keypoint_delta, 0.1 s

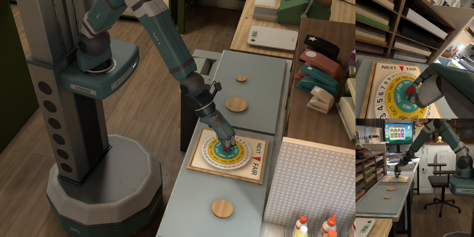R 159 946 924, 19 98 10, 55 -2 -83, 7, tips 16 31 124, 16 62 125, 7 45 63. Camera 1002, 0 67 74, 100 0 0

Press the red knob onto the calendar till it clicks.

R500500500504500494496500506t500499500i500500500m500500500
